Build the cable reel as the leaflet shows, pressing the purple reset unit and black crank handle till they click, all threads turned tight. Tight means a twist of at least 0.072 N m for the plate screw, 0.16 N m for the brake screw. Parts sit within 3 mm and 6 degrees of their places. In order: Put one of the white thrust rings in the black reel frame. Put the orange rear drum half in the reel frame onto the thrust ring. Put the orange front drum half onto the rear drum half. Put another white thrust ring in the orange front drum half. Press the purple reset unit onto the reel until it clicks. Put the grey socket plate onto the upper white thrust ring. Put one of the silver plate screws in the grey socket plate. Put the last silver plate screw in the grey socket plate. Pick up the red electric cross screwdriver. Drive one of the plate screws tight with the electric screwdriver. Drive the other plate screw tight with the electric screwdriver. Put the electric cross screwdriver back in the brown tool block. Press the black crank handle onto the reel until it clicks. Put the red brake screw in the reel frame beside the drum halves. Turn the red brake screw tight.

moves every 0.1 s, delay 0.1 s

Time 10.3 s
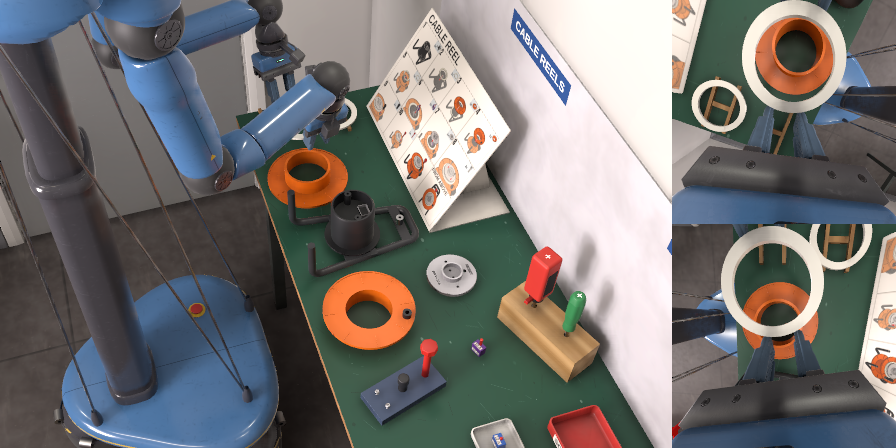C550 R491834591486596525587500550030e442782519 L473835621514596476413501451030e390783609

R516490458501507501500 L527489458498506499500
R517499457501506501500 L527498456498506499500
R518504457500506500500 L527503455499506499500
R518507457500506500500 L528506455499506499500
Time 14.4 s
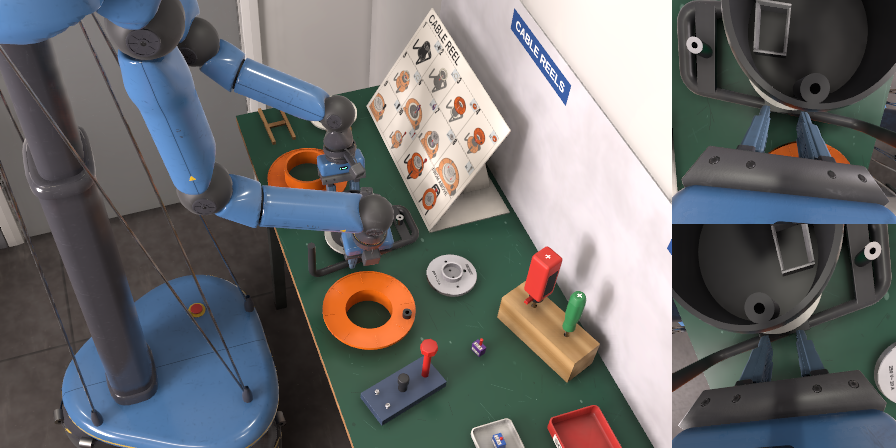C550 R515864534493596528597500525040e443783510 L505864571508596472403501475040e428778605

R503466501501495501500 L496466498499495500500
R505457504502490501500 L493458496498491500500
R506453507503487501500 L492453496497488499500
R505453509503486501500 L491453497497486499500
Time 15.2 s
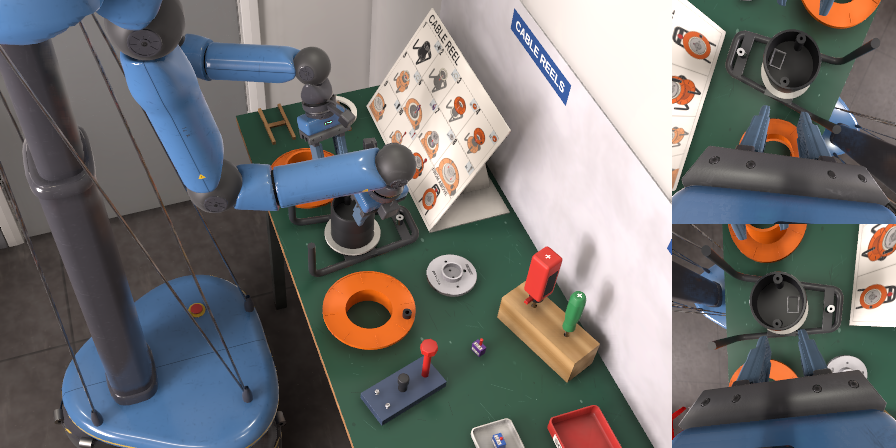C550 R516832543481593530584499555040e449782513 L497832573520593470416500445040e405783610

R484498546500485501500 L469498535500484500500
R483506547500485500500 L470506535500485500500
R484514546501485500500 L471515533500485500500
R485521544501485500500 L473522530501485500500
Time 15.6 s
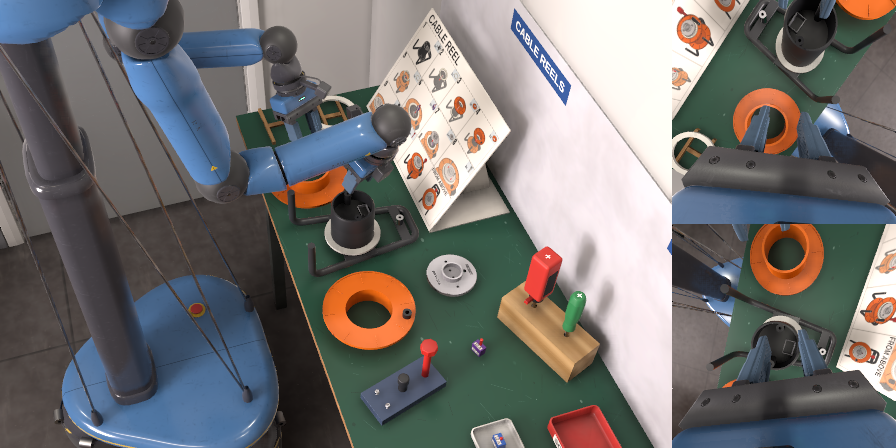C550 R509832564474594524569500573040e452781519 L483832588527593475432500427040e386783613

R486529541501486500500 L475529526501486501500
R488534537501487500500 L478533523500486500500
R490534533500487500500 L481534520500487500500
R491532529500488500500 L483532517500488500500
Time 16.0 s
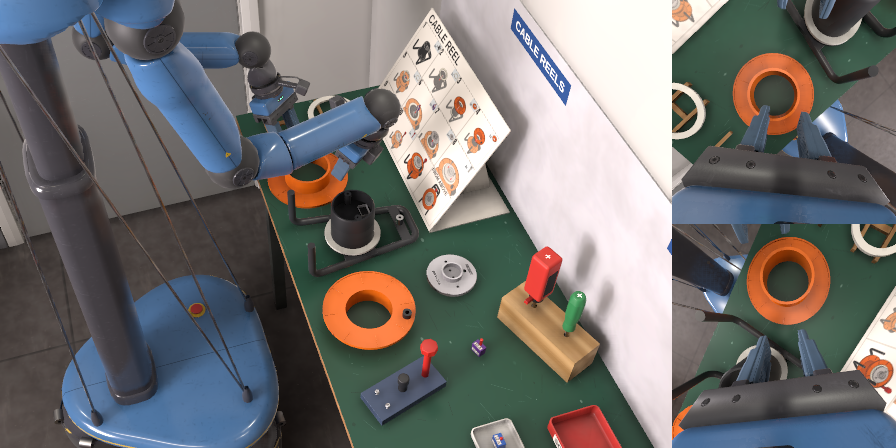C550 R503845581469593518551500586040e457778527 L473845599531593481449500414040e374780612

R494523521501492500500 L488523512500491500500
R496514513501495499500 L492514508501495500500
R498508507 L496507504501497500500
R499504503500499500500 L497504501
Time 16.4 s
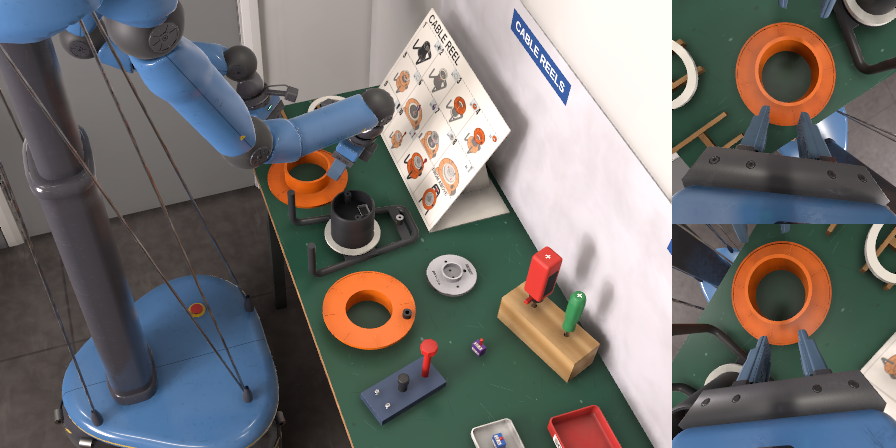C550 R501854590467593515541500591040e461776533 L468854604533593485459500409040e371779611

hold
R500500500 L500500500
hold
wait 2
R498510500 L501509499
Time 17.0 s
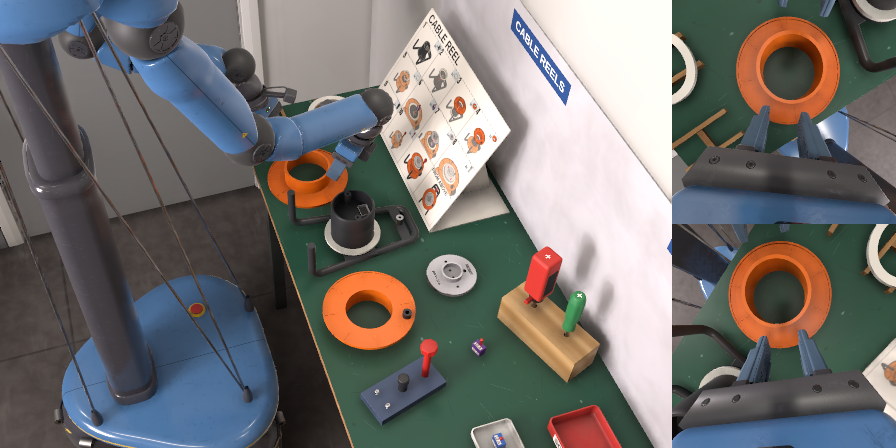C550 R501854590467593514541500591040e461775533 L468855604533593486460500408040e371779611

R497519500 L503519498
R497521501500499499500 L503521499
R498518501 L503518499
R497513501 L503513499
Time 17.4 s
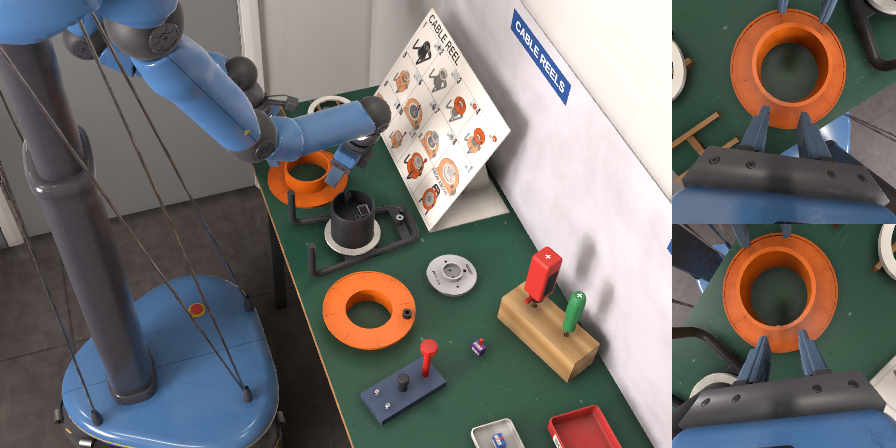C550 R499862590467593514540500592040e463774535 L469862604533593486460500408040e375780612

R495506502 L505506498
R494502503 L505502497
R494500502 L505500497
R495500501
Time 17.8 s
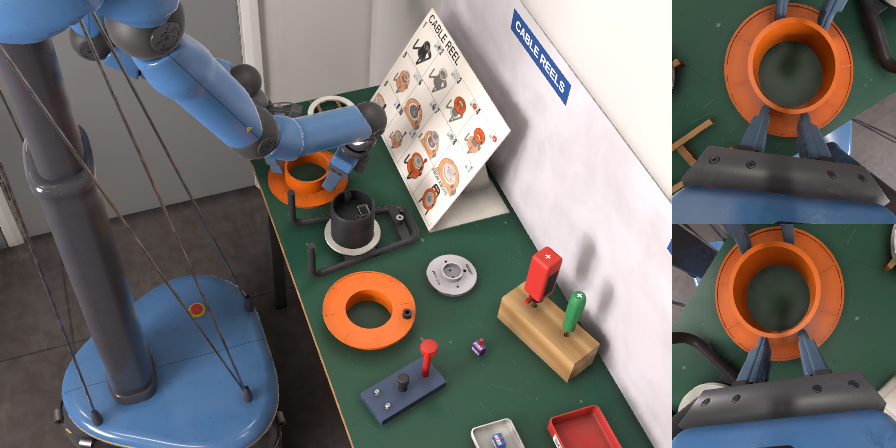C550 R498865591468594514540500592040e463774536 L470865603533593486460500408041e377781612

hold
hold
R496490499501502502500 L506488498499501499500
R496480496501504502500 L508478497499504499500
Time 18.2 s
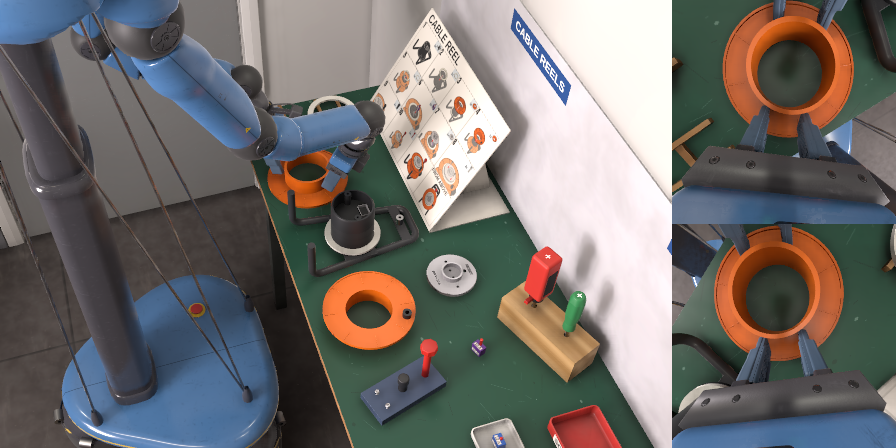C550 R498864591469594514540500592040e461775535 L470865603532594486460500409041e377781612

R497474490500508501500 L511471495499508498500
R498471485500512501500 L514468493499512498500
R499469482501515502500 L516466491499515498500
R499468482501516502500 L517466490499516498500
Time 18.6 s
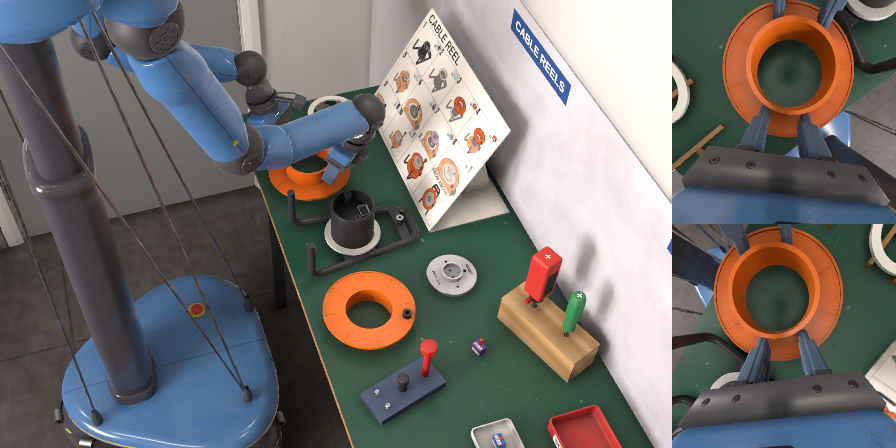C550 R499852586472594518553499585040e453779526 L473853601529594481447499415041e379781611

R499468483501516502500 L518466490499516498500
R499468483501516502500 L518466490499516498500
R499470483501516502500 L518467488499516498500
R499472482501516502500 L519469486499516498500
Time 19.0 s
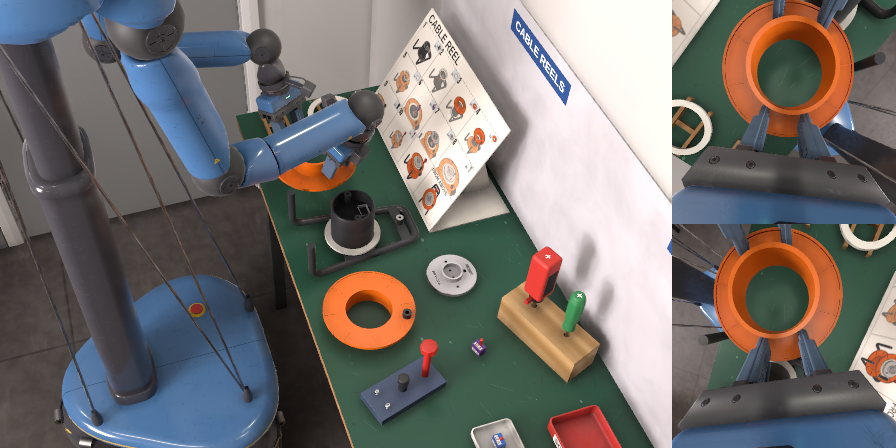C550 R500838577477594525572499570040e446782518 L479839598524594475428500430041e386782612

R501477480501516502500 L521474482498516498500
R502483477501516502500 L522480478498516499500
R504489474501516501500 L524488474498516499500
R506494472501516501500 L526492471498516498500
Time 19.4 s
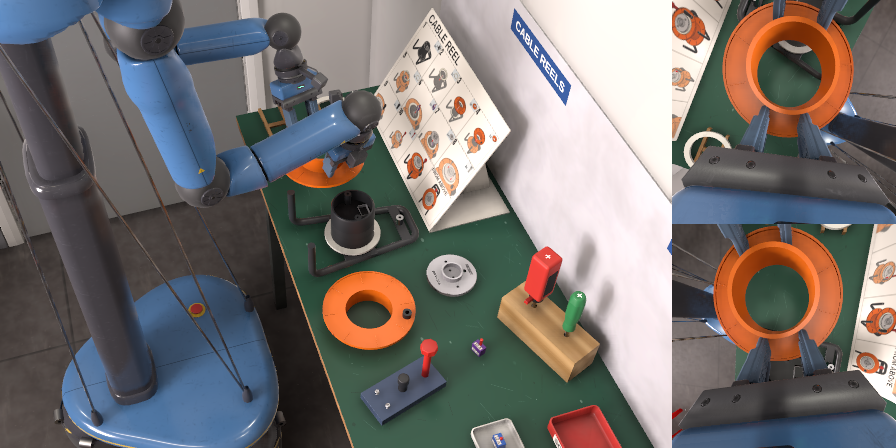C550 R502830566483594530586499551040e440783513 L486830592517594470414499449041e399783612

R507498471502516501500 L527496468498516498500
R508501471502515501500 L527499467498516499500
R508503471502516501500 L527501466498516499500
R508505472501516501500 L527503466498516499500
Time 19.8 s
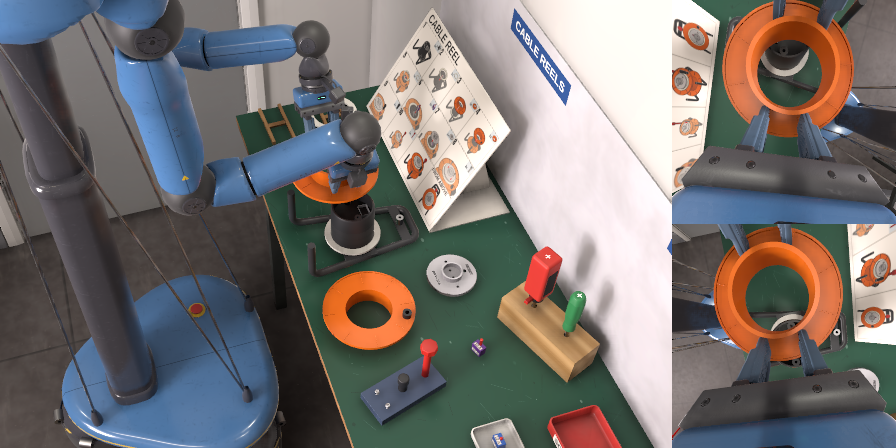C550 R506829552491594533596499529040e435783510 L497830581509594467404499471041e415782609

R507506474501515501500 L525504467497515499500
R507506478502513500500 L522504470497513499500
R504507486502509500500 L515505477498509499500
R502506494501506500500 L508505484498506499500
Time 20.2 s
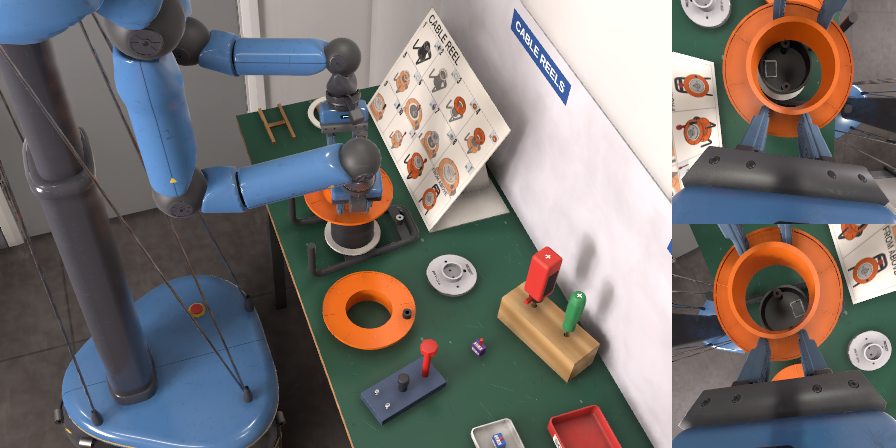C550 R510832540498594535600499508040e432783509 L507832570502594466400499492041e428778605

R500504499501503500500 L504503489
R500502502 L502501491
L501499493498501499500
hold
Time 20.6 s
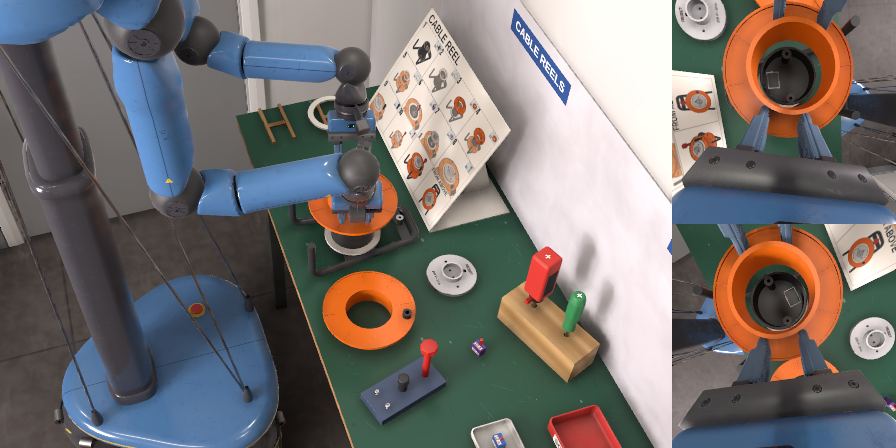C550 R510834537499594534600500504040e432783509 L509834567501594466400499495041e430777605

hold
hold
hold
R499504505 L500504494
R499509505 L500510494
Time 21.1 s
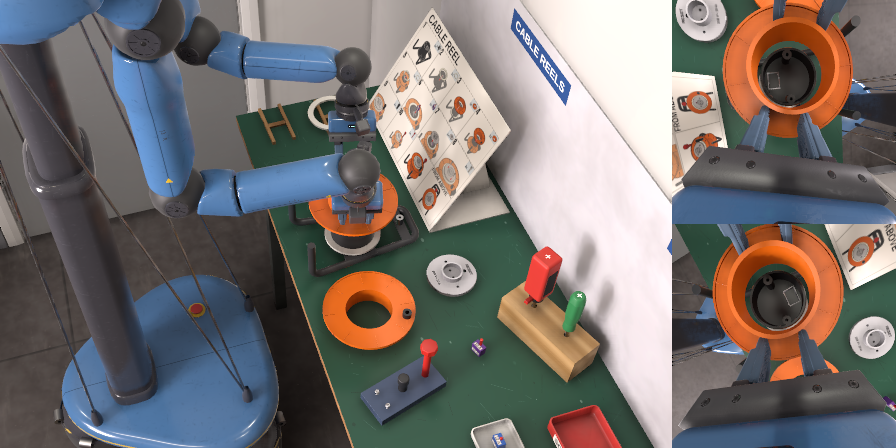C550 R511834537499594534600499504040e432783509 L509834567501594466400500496041e430777605

R499512505 L500512494
R499514505 L500513494
R499518505 L500516494
R499522505 L500521494
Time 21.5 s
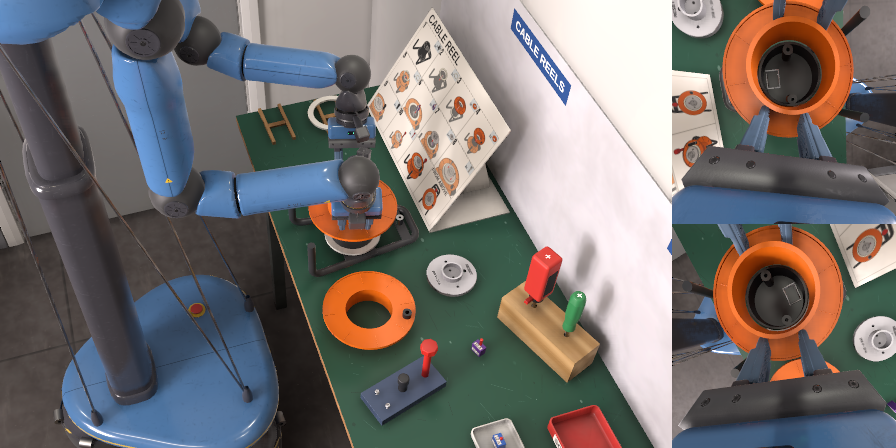C550 R510840537499594534600500504040e431783509 L509840567501594466400499496041e430777605

R500526506 L500526495
R500529505 L500529494
R500528505 L500527494
R499524505 L500523494
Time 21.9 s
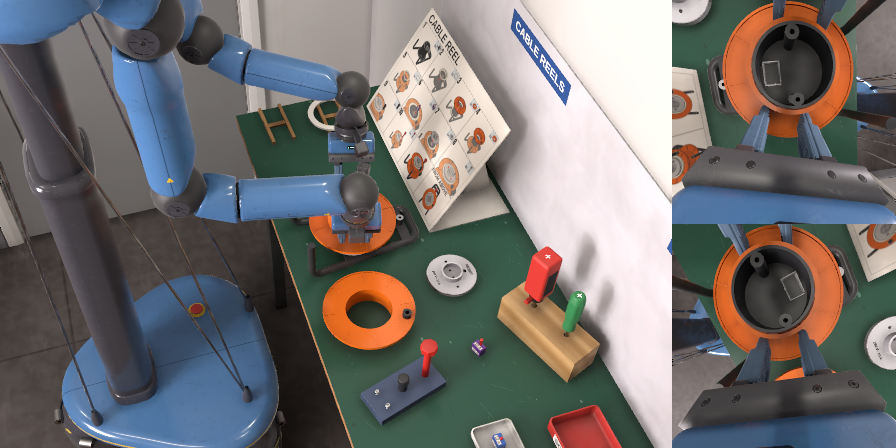C550 R510852537499594534600500505040e433783510 L509852567501594466400499496041e433776604

R499517505 L500516494
R499511505 L500510494
R500505505 L500505494
hold
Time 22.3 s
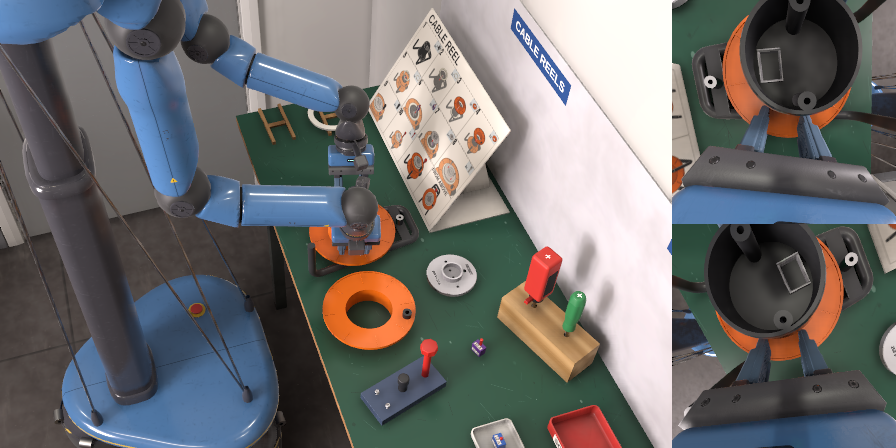C550 R510859537499594534600500505041e434783510 L509859567501594466400500496041e435775604

R500501505
hold
R500500504502500500494 L500499495
R500497499 L500496500
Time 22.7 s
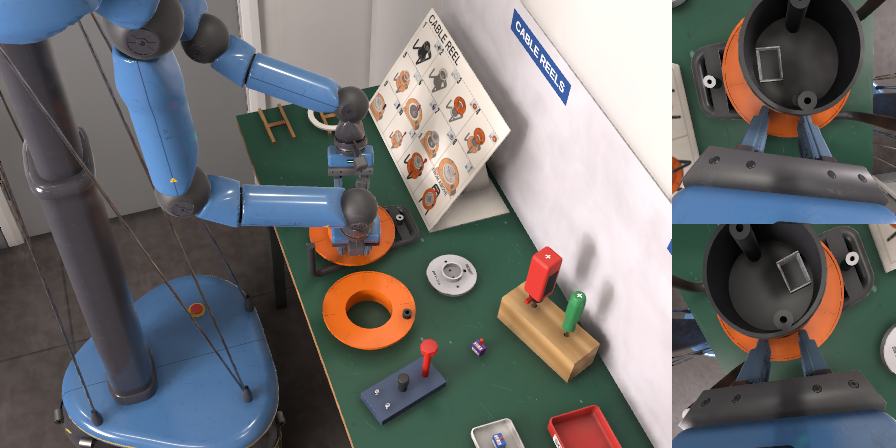C550 R510859537499594534600500504041e434783510 L509859567501594466400500496041e435775604

R501492493501499500500 L499491507
R502485488500493500500 L495483516500502500500
R503482487499485499500 L489478524502504500500
R506487486497475498500 L483479534504506500500
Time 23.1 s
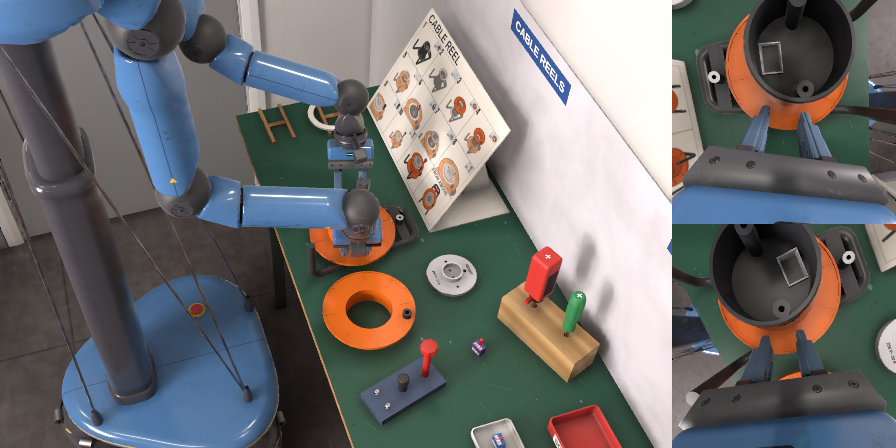C550 R511854534496594535599499512035e435783510 L507854572501594466400500498040e430777606

R507495484496468498500 L477483543505508500500
R509499483496466498500 L476486547506509500500
R510499483496465498500 L476487547506509500500
R510499483497465497500 L475486547507509499500
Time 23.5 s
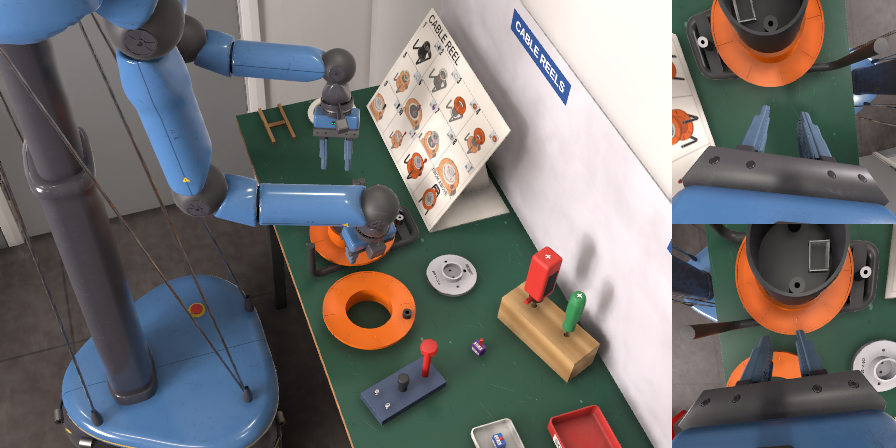C550 R514852527485596525583498556035e446782510 L498846590498596473400501510040e418781611

R509499483497465497500 L474486547507509499500
R509498483497465496500 L474486547507509499500
R511498483498465496500 L475486548507509499500
R511499483499465496500 L476486548506509499500
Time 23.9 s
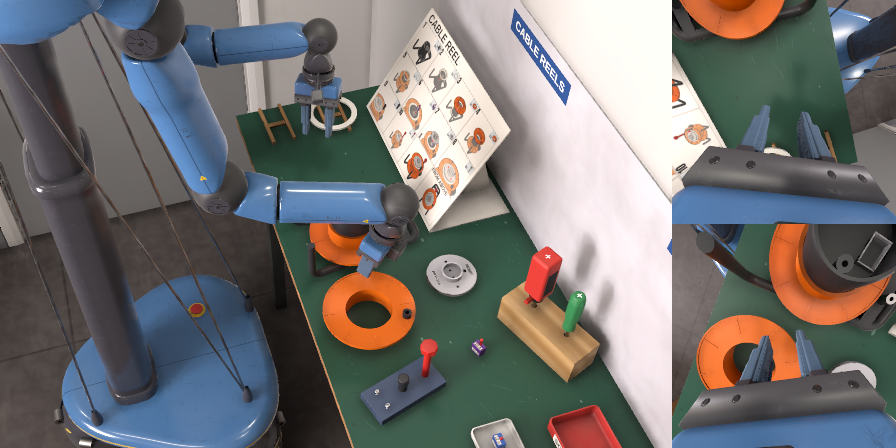C550 R519852519481597512543498590035e452781510 L487840611497598482403501523040e408783613

R512499483499465495500 L476486548506509499500
R511499483499465495500 L476486548507509499500
R512498484500465495500 L475485547507509498500
R512498484501465495500 L476485547507509498500
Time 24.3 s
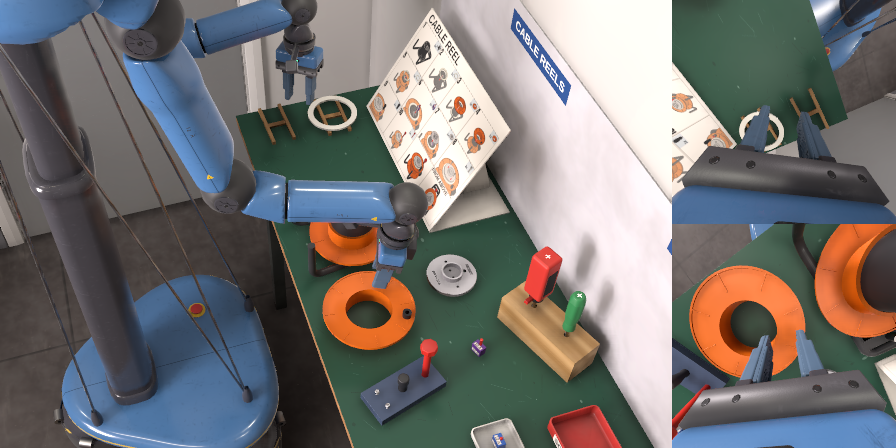C550 R524851512484599501491497600035e454781510 L477834631498600491407501536040e401783613

R512498484501465496500 L476486547507509498500
R512499484501465496500 L476486548506509498500
R512499485502465496500 L476486547506509498500
R512499485503465496500 L477485548507509497500
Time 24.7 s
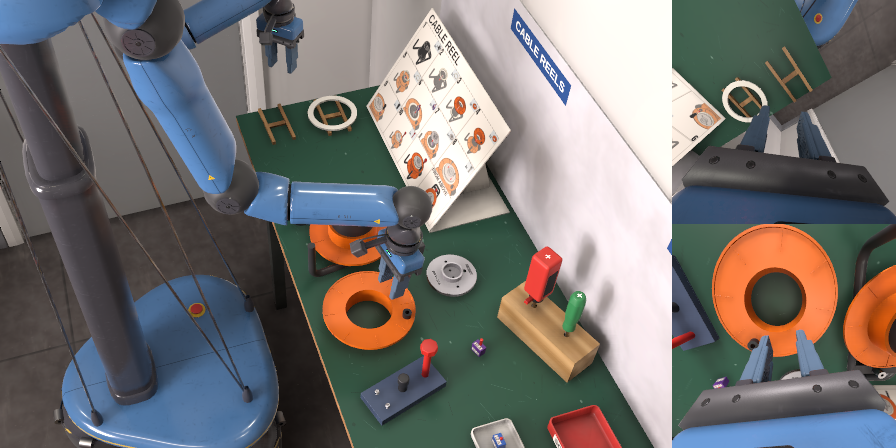C550 R529851505491600496441498581035e456780509 L466827652502600500412501548040e398783611

R512498486503465496500 L477485547507509497500
R511498486503467497500 L477486545506508497500
R510499488503469497500 L479487542505507498500
R508499491502477498500 L484489534504506498500
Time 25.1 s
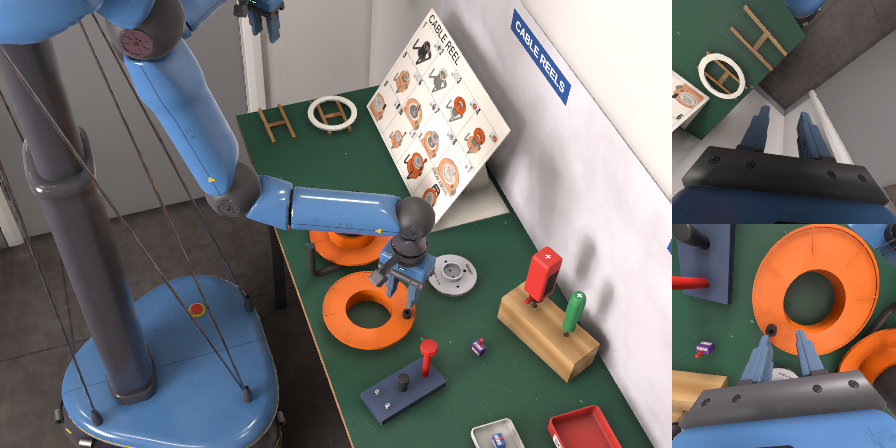C550 R534850499498600499409498542035e457780507 L456821671507599508419501559040e398783612

R505499494501486499500 L490492523504505499500
R503499497501492499500 L495496512
R501500499500496499500 L498499504
R500500499500498500500
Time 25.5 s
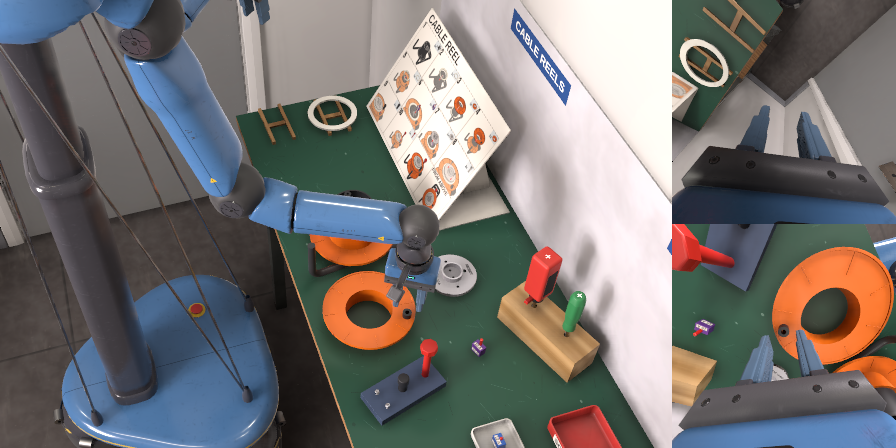C550 R537850496500600500403500522035e458779506 L453818680509599511423500563040e399783613

hold
hold
hold
hold
R499511500500500499500
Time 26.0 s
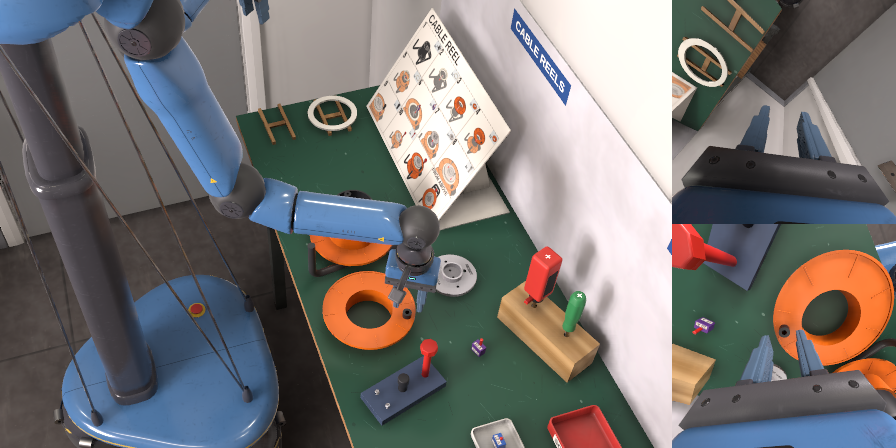C550 R537850496499600500402499521035e458779506 L453818680509599512422500563040e399783613

R499521499499499499500
R499521499
R500515500
R500508500
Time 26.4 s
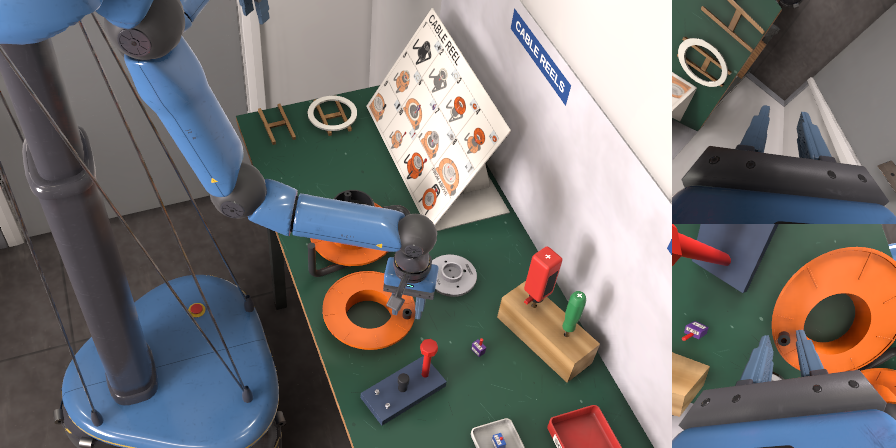C550 R536857496500600500402500520035e459779506 L452818680509599512422500563040e399783613

hold
hold
hold
R500499500500500500466
hold
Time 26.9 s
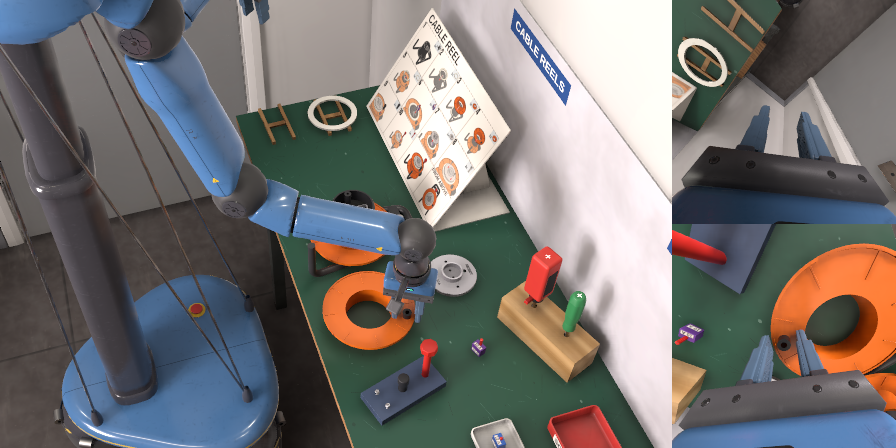C550 R536859496500600499402500520035e459779506 L452818680509599512422500563040e399783613

R500500500
hold
hold
hold
hold
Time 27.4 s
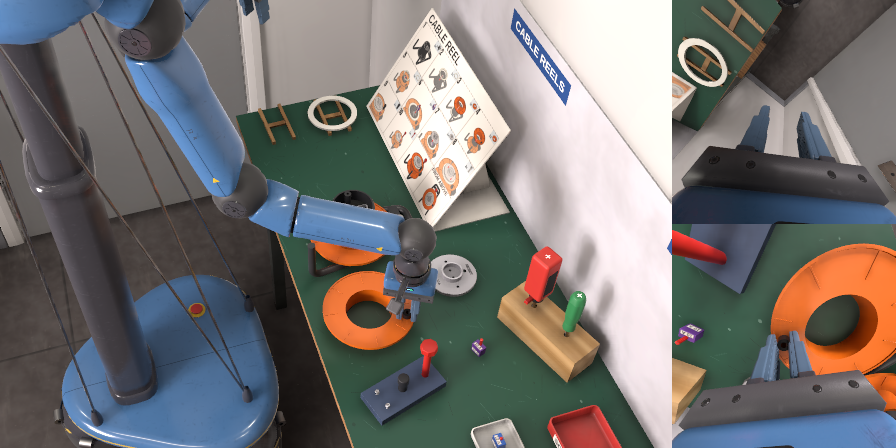C550 R536859496500600499402500520017e459779506 L453818680509599512422500563040e399783613

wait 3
R499489502500502500500
R498477504500506500500
R494466510500513500500
R491458515501520500500
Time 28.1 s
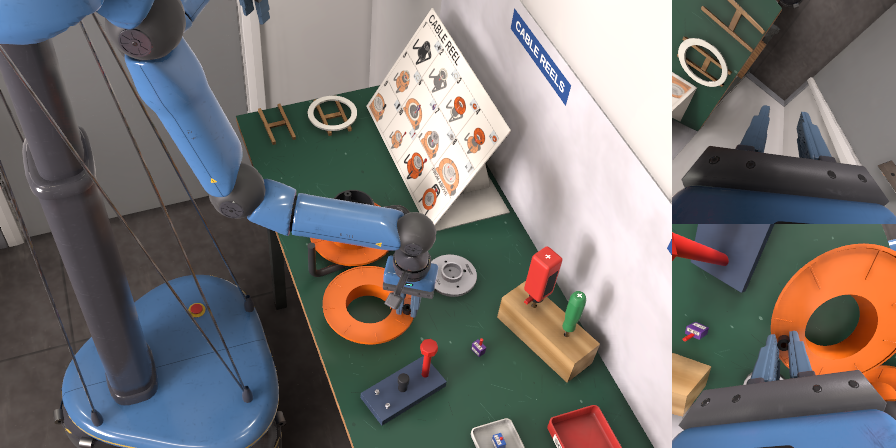C550 R536852497501600499404501527017e456780507 L453818680509599512422499563040e399783613

R490454518501523501500
R489455520500525501500
R485462526500527501500
R482470533500528501500
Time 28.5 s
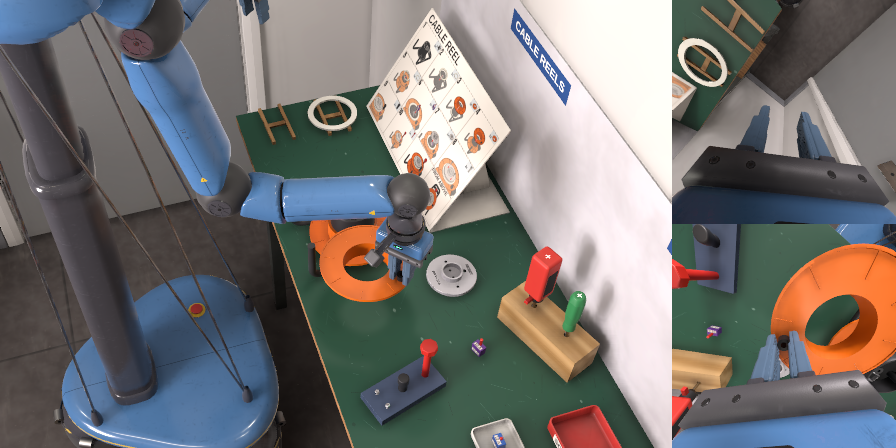C550 R531833506501600499420501559017e450782509 L452818680509599512422500563040e399783613

R479482539500527501500
R477494543501525500500
R476499543501524500500
R478500539501522501500
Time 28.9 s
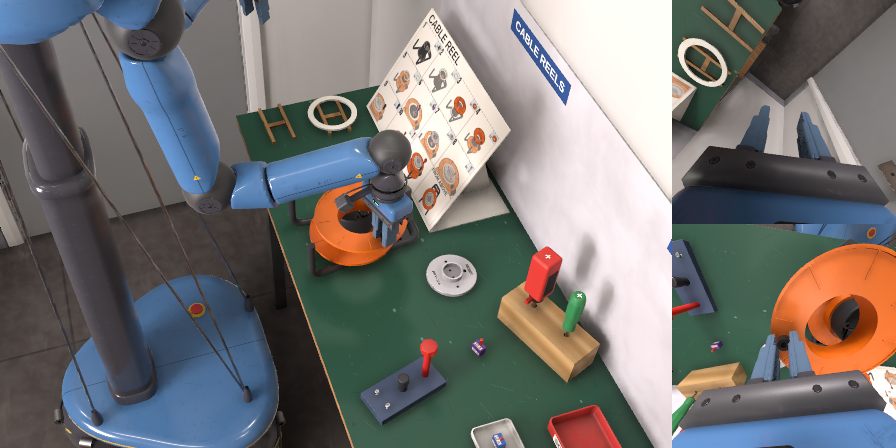C550 R522827523501600499449501586017e443783511 L453818680509599512422499563040e399783613

R485502528501515501500
R491504516501509500500
R496503508501505500500
R498502504
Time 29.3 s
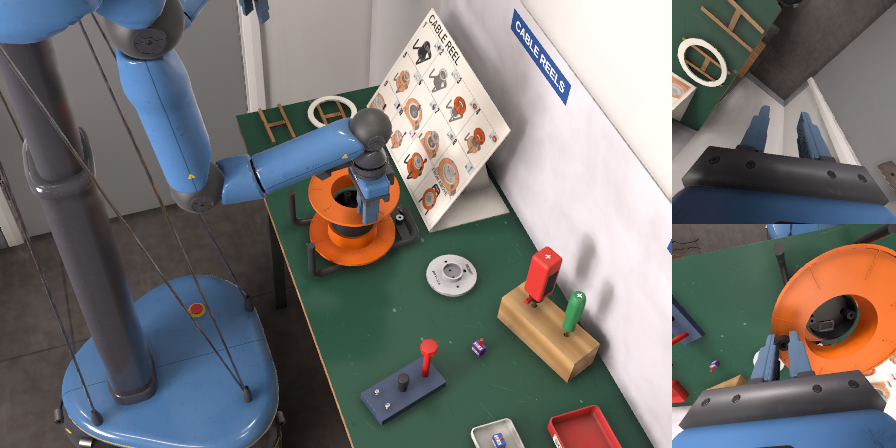C550 R516828533500600499468501595017e440783512 L452818680509599512422500563040e399783613

hold
hold
R500499501
hold
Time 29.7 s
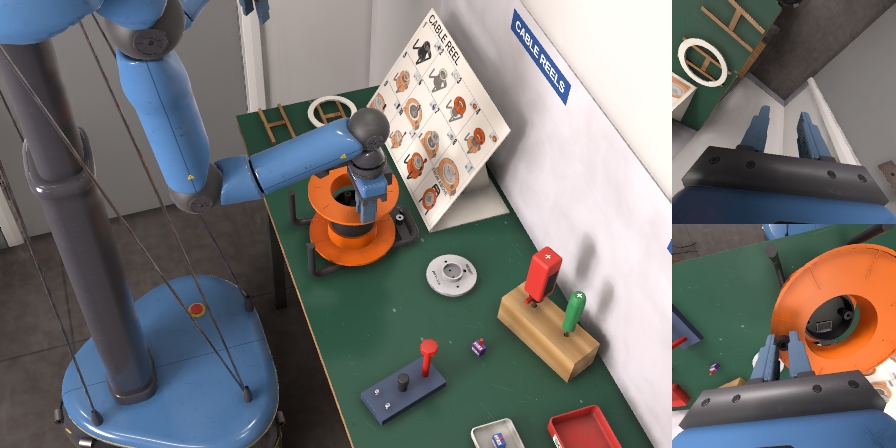C550 R515828534500600500469500595017e440783512 L453818680509599512422500563040e399783613

hold
hold
R500505500
R499512501501500501500
R499517501
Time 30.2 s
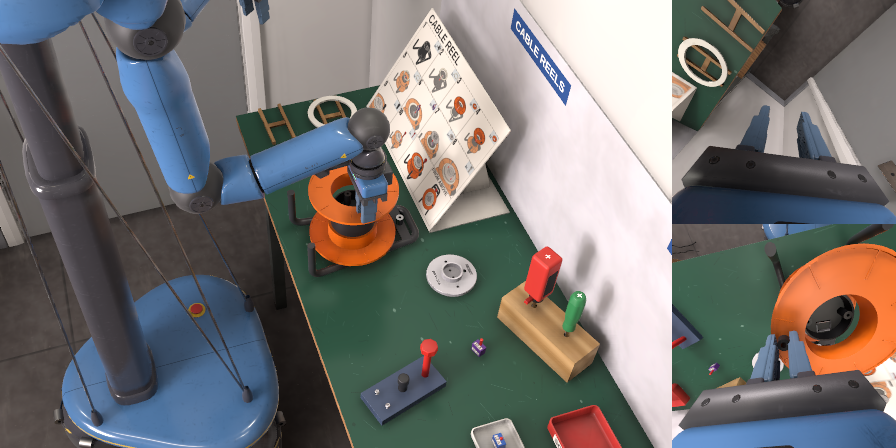C550 R516830534500600500468500595017e440783512 L453818680509599512422500563040e399783613

R500519500
R500520500
R500520500
R499516500
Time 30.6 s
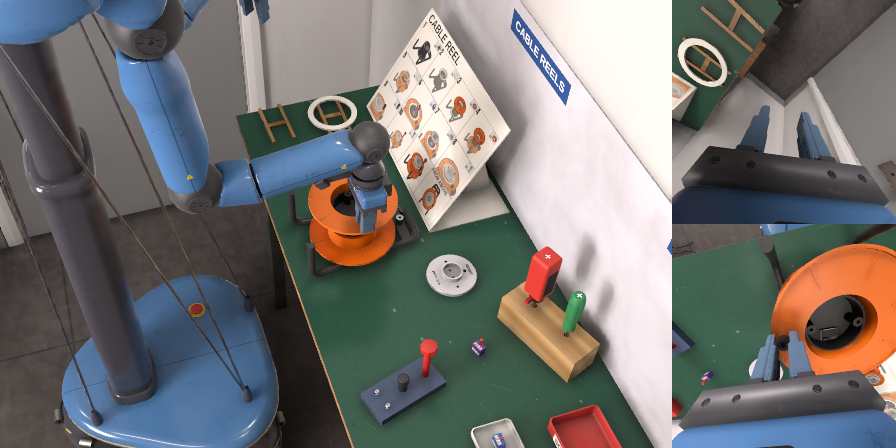C550 R516839534499600500469500595017e439783512 L453818680509599512422500563040e399783613

R499510500
R500504500
hold
R500500500
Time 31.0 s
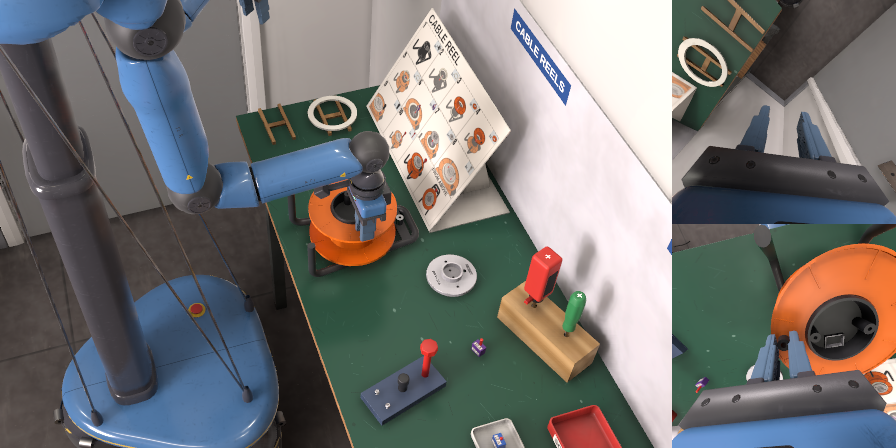C550 R515843534499600500468500595017e439783511 L452818680509599512422500563040e399783613

hold
R500500500500500500513 L500500500500500500490
hold
hold
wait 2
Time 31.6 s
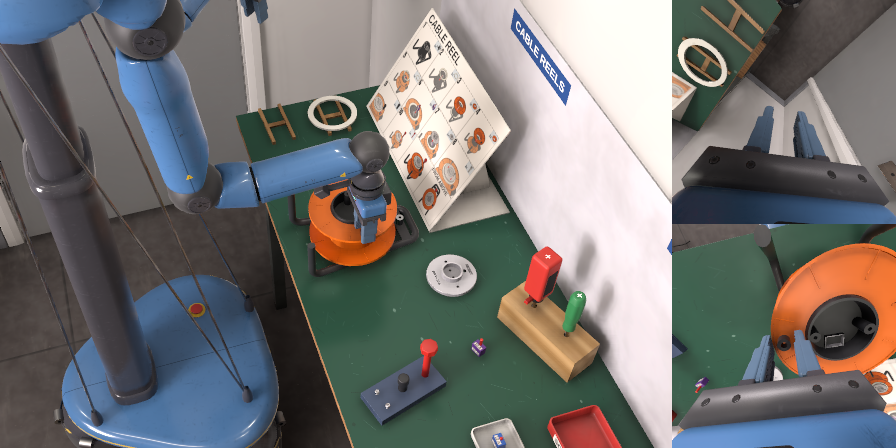C550 R516843534499600500468500595030e439783511 L452818680509599512422500563030e399783613

hold
R500498500 L501501499
R500490497500501500500 L509508496499503500500
R500480492500503499500 L518517492498507501500
R500478477500509498500 L527526487498510502500
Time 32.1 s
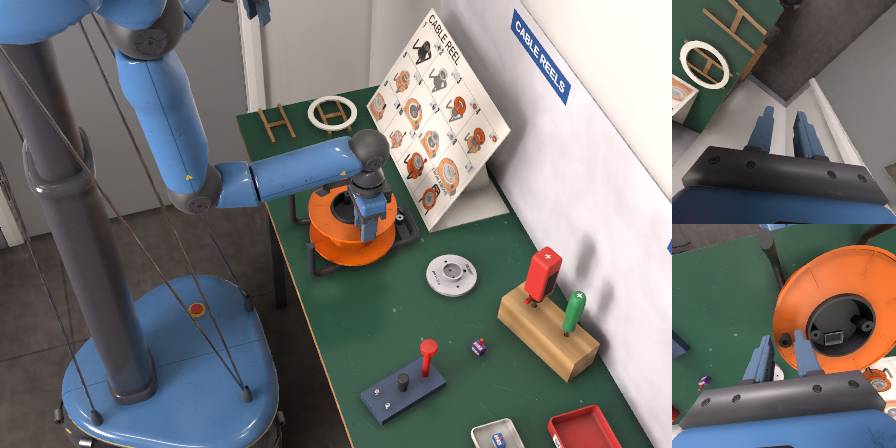C550 R516838533500600500470500596030e438783511 L456822678509599510426500567030e400783614

R501479462500514497500 L534532484498513503500
R501480454501516496500 L536535482497514503500
R501480452500517495500 L537536482497514502500
R501481452500517495500 L538536482498515502500
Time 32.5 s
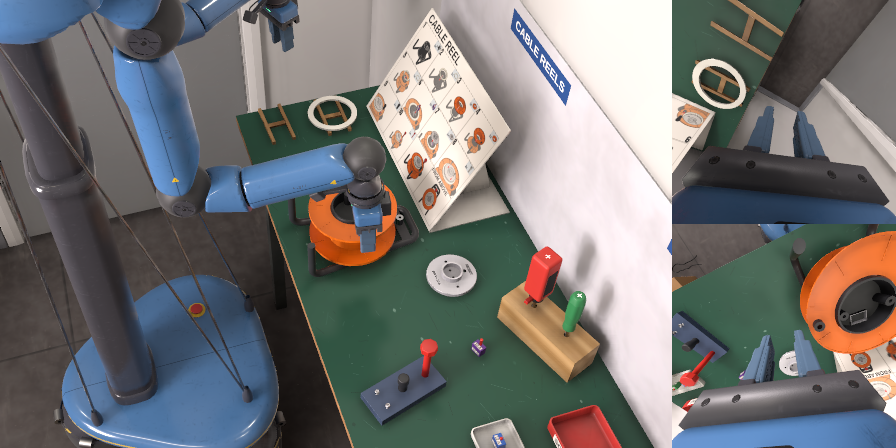C550 R516829514506600501493500600030e433783510 L472838671505600504441500580030e406783618

R502480453500517496500 L538536482498515503500
R502481454499516496500 L537535483498514503500
R502483457498515496500 L534532485498513503500
R501487467499511497500 L525524489499509502500
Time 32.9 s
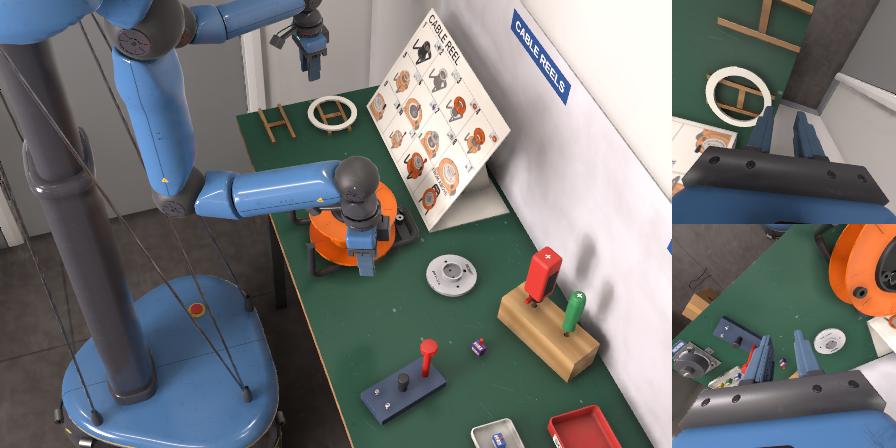C550 R517821495513599498517500599030e433783509 L488853663501600501459499591030e419780624

R500490478499508498500 L516515493499506501500
R500494489 L508507496
R499498496 L504503498500502499500
hold
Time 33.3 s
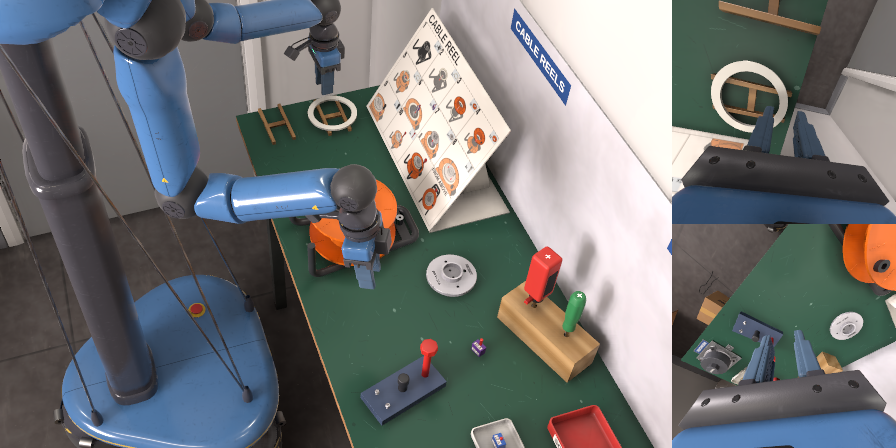C550 R517818488514599497524500597030e434783509 L493858661500600500465500594030e424778625

hold
hold
hold
hold
L499511499500497500500
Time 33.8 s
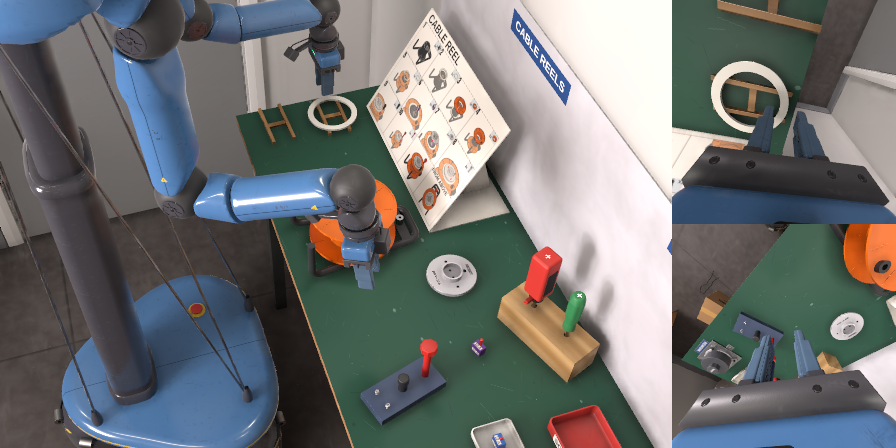C550 R517818488514599496524500597030e434783509 L493858661500600500465500594030e424778625

L499521499499495500500
L500521499499496500500
L500515500
L500508500
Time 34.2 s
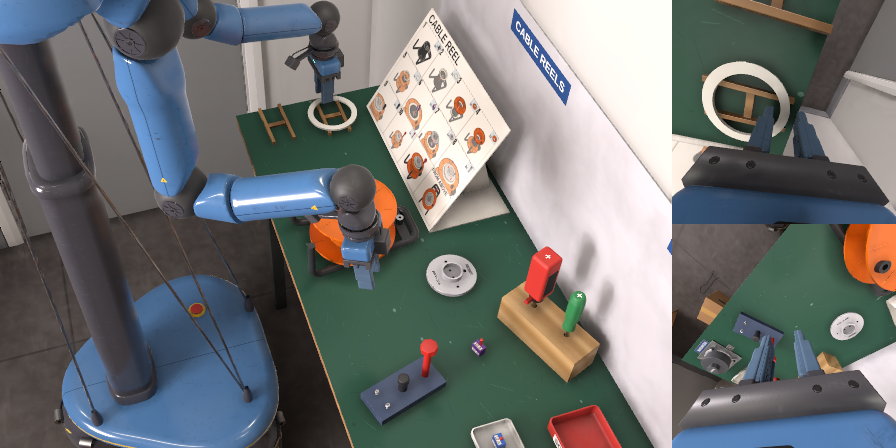C550 R517818488514599496524500597030e434783509 L493865661500600499460501592030e427777627

hold
hold
R500500500
L499500500500500500493
